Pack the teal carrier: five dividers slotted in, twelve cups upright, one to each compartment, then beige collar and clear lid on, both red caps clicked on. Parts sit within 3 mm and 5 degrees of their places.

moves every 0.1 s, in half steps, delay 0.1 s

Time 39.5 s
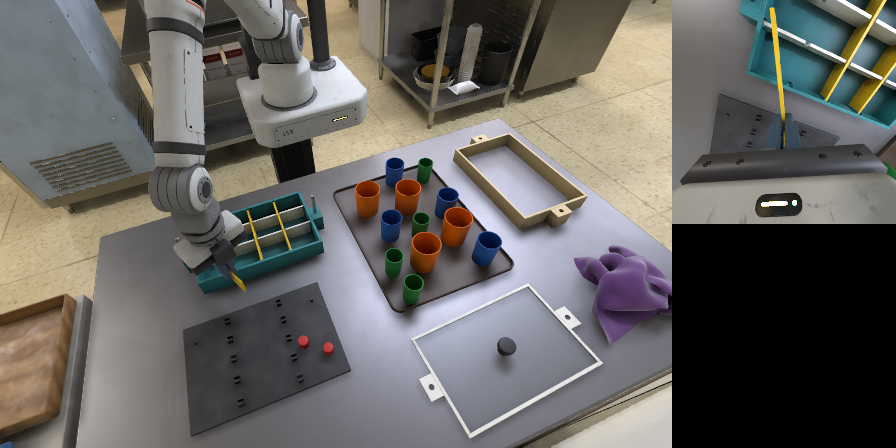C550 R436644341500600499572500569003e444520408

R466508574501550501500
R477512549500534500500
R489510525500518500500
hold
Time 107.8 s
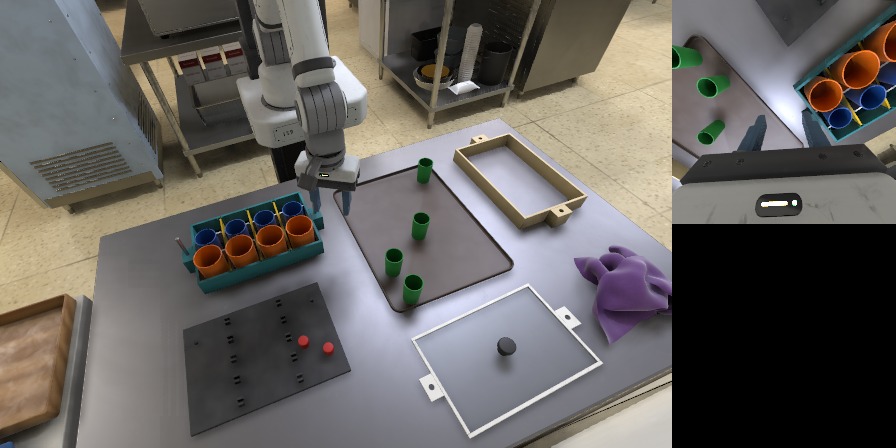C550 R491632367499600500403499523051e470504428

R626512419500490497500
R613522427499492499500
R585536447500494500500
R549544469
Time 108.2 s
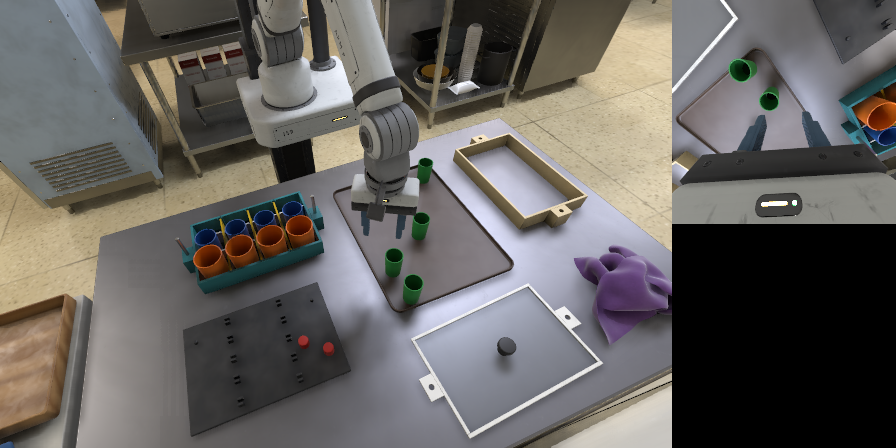C550 R516635352499600500401499517051e483515418

R519532488
R505514497
hold
R500500500499500499500
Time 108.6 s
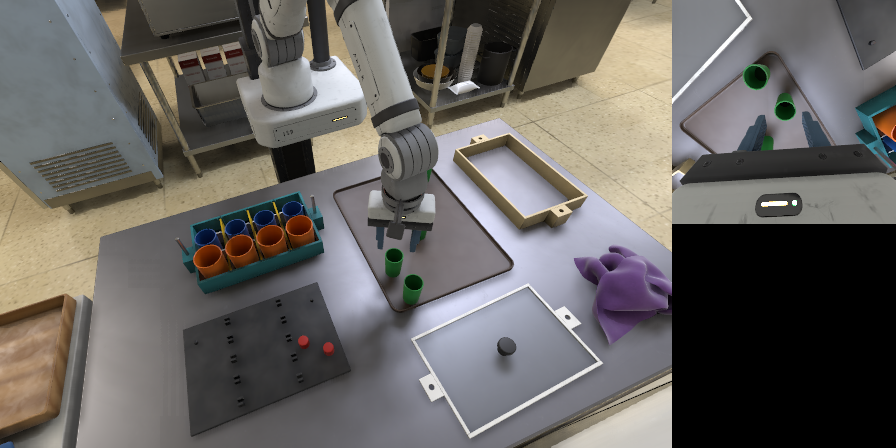C550 R520640350499600500401499516051e488522413

hold
hold
R497518500
R496538502
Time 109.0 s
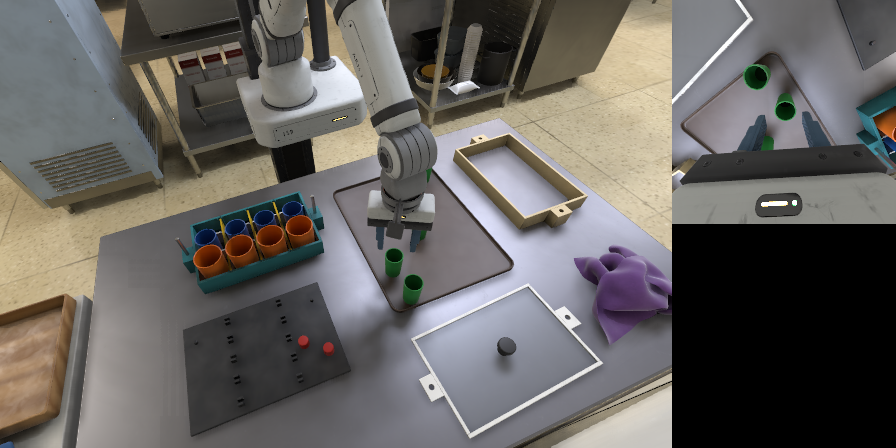C550 R520640349500600500401500516051e488521413

R497552503
R499548501
R499538501
R500524500
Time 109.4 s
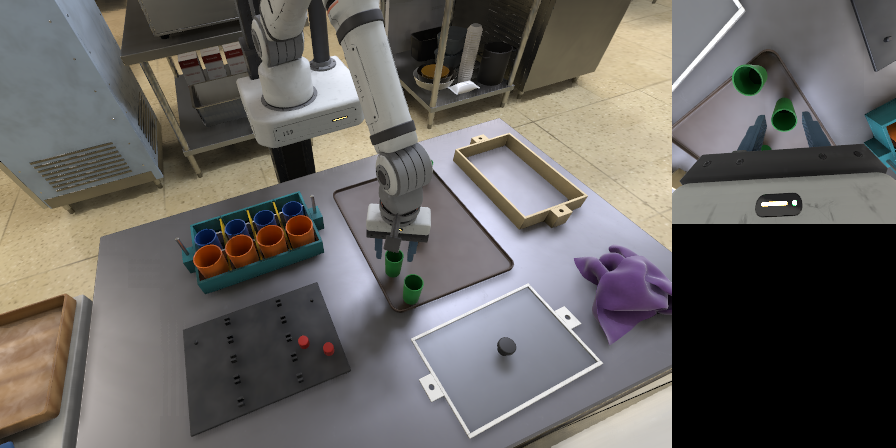C550 R519650350500600500401500516051e489526410

R500512500
hold
hold
R500500500500500500472
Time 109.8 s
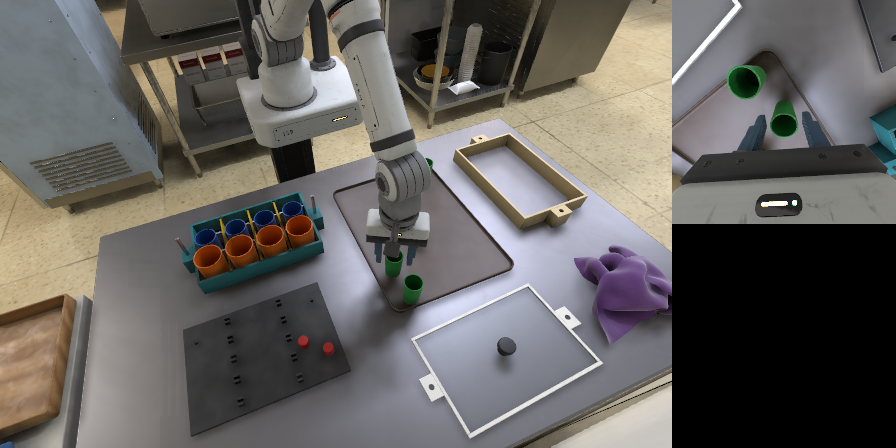C550 R519652350500600500401500516051e490528409

hold
hold
hold
hold
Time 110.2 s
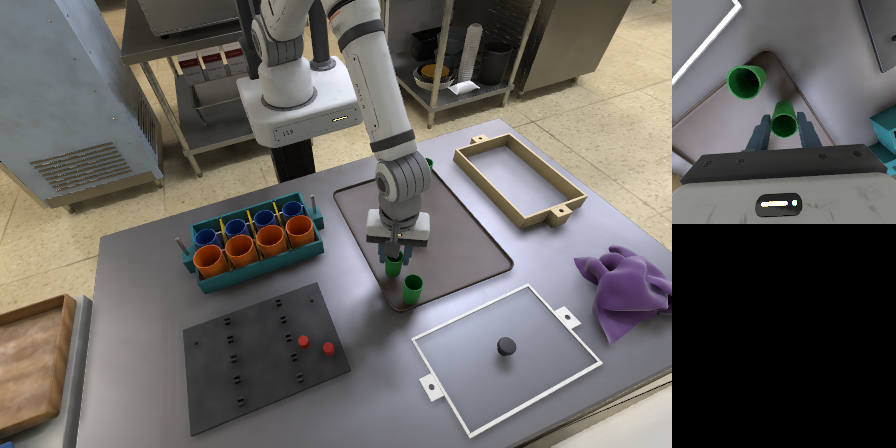C550 R519652350500600500401500516037e490528409

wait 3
R499474501
R496446502
R474414509
R444404517
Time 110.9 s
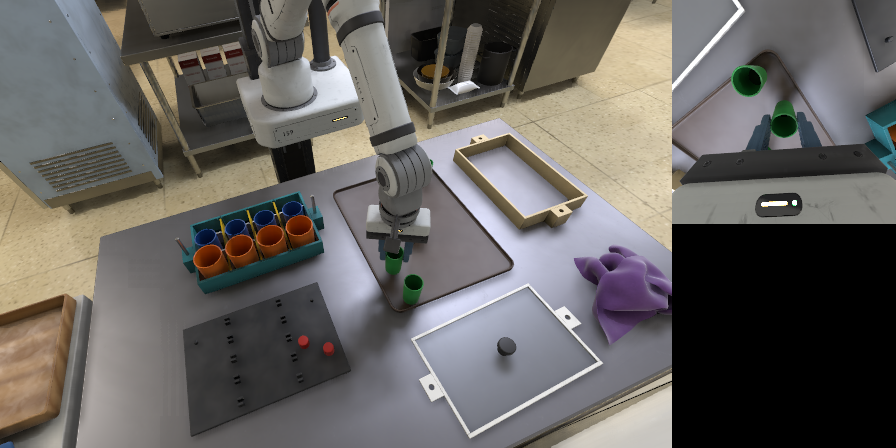C550 R519648350500600500401500516036e489525411

R405416525
R377444532
R362472538
R358488539
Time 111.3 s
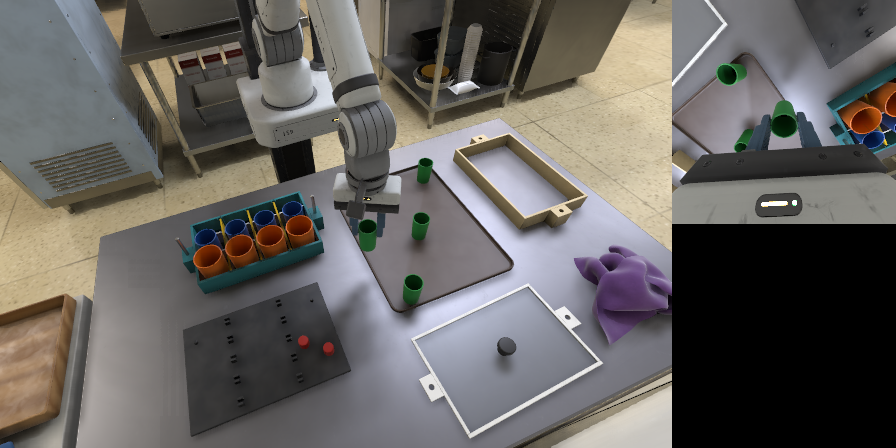C550 R502632354501600500401501516036e477512420

R356496541
R355500539
R355500539
R355500539
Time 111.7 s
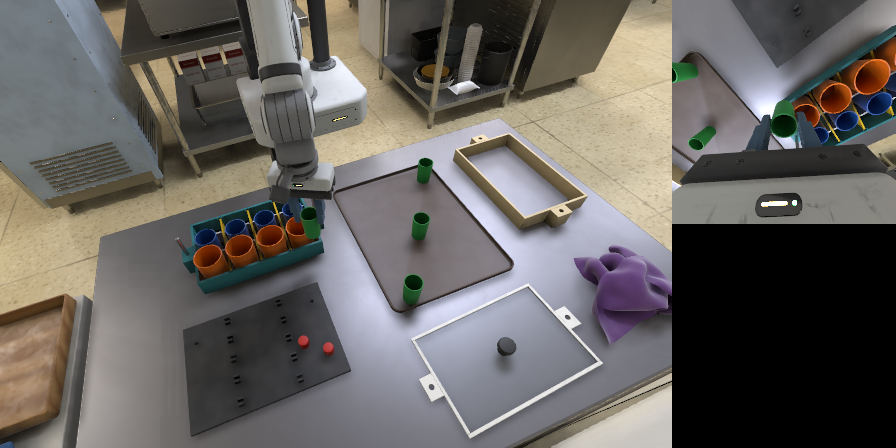C550 R474630362501600500401501516036e463505426

R355500539
R355502539
R355502539
R356502538
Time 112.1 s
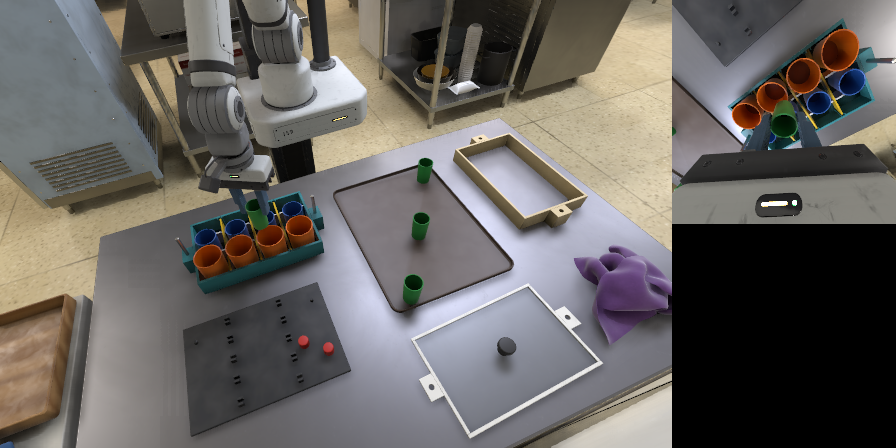C550 R445630369501600500401501516036e450501431

R362512538
R374526533
R412544523
R451550513
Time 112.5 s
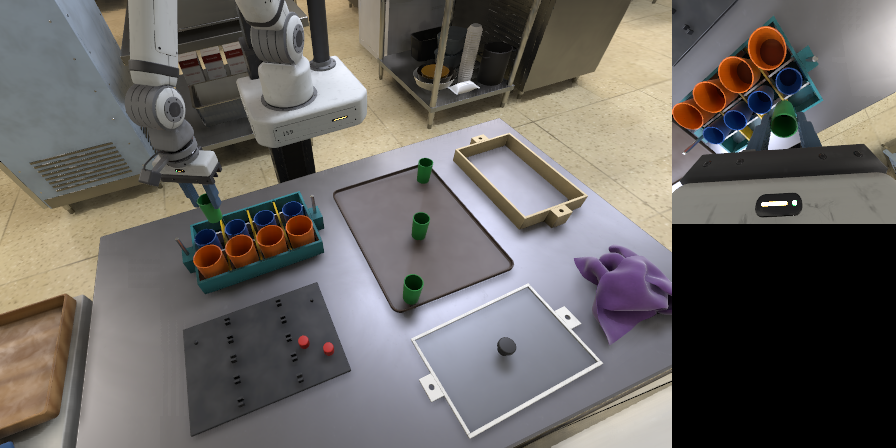C550 R417632376501600500401501516036e437502433

R483536504
R494514500
hold
hold
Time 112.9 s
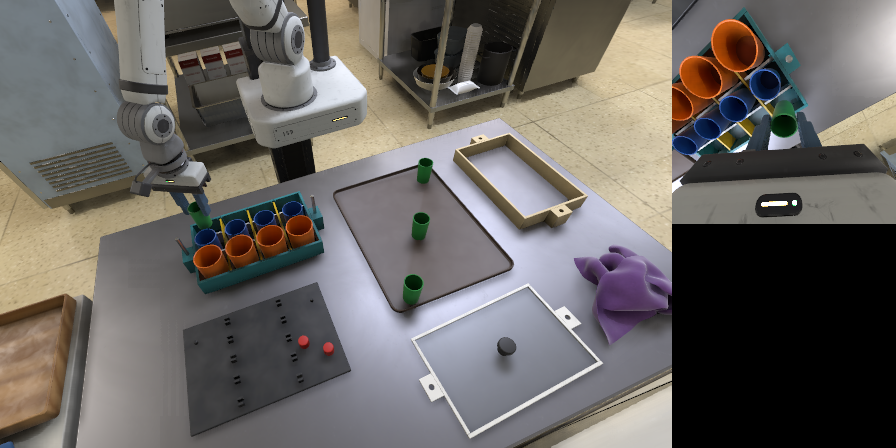C550 R411639378500600500401500516036e432505429

hold
R500518497
R500536497
R500548497
